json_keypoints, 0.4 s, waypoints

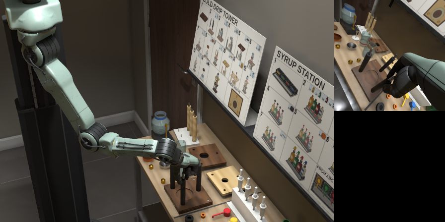R 429 462 169, 0 0 -100, -42 91 0, 11, tips 20 35 149, 21 75 150, 8 54 78, -14 51 70. Base. Camera 1899 -165 1520, -79 30 -54, 36 93 -1
{"arm": {"points": [429.2, 462.2, 288.6, 435.1, 447.9, 168.6, 422.4, 475.7, 168.6], "thumb": [19.7, 34.7, 148.7], "index": [21.5, 75.1, 150.1], "middle": [8.3, 53.6, 78.0], "ring": [-13.6, 50.9, 69.6]}, "base": [0.0, 0.0, 0.000]}

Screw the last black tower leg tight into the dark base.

{"arm": {"points": [429.2, 462.4, 288.2, 433.1, 452.6, 168.2, 424.5, 471.3, 168.2], "thumb": [3.5, 42.4, 148.8], "index": [36.9, 68.1, 150.4], "middle": [8.3, 53.6, 81.0], "ring": [-13.6, 50.9, 72.6]}, "base": [-0.1, 0.0, 0.000]}
